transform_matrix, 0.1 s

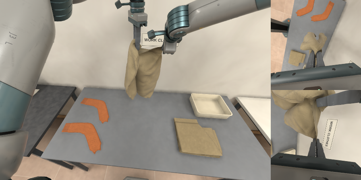R 737 -94 1407, 77 0 -64, 64 0 77, 3. L 738 58 1403, 0 0 -100, 88 47 0, 6. Base. Head 6 45. Camera 140 7 1658, 70 7 -71, 10 -100 0
right matrix: 0.001 0.639 0.769 0.737 1.000 0.002 -0.002 -0.094 -0.003 0.769 -0.639 1.407; gripper: 0.003
left matrix: -0.468 0.884 -0.001 0.738 0.884 0.468 -0.002 0.058 -0.001 -0.001 -1.000 1.403; gripper: 0.006
base: 0.000 0.000 0.000
head: 0.099 0.780

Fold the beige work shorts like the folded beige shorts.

right matrix: 0.001 0.638 0.770 0.737 1.000 0.001 -0.003 -0.093 -0.003 0.770 -0.638 1.408; gripper: 0.005
left matrix: -0.469 0.883 0.000 0.738 0.883 0.469 0.001 0.059 0.001 0.000 -1.000 1.403
